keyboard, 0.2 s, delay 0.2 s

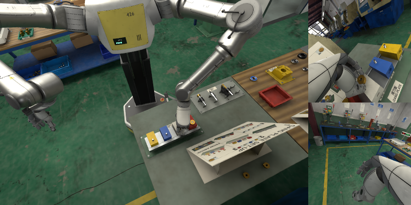R -500 543 257, -6 93 -37, -95 7 32, 51, tips 13 17 134, 26 84 135, 7 84 136, -11 43 71. L 74 772 333, 1 100 0, 4 0 100, 24, tips 15 -28 134, 26 -68 135, 7 -69 136, -11 -46 60. Base. Camera 880, -7 84 54, 100 9 0

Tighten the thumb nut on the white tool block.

R> x1 L> d1 r2 q4 z7 thumb 0 3 0 index 0 -4 0 middle 0 -3 0
